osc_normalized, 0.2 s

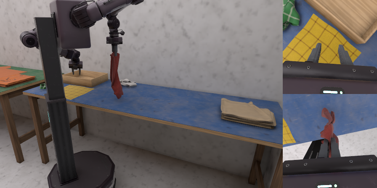R 320 -15 366, 0 0 -100, 46 -89 0, 5. L 130 422 156, 8 46 -88, 94 -32 -8, 43. Base. Camera -232 -1310 576, 48 81 -35, 86 -51 0

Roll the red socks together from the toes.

[0.040, -0.033, -0.075, 0.000, 0.000, 0.000, 0.94, 0.000, 0.000, 0.000, 0.000, 0.000, 0.000, 0.22, 0.000, 0.000, 0.000]
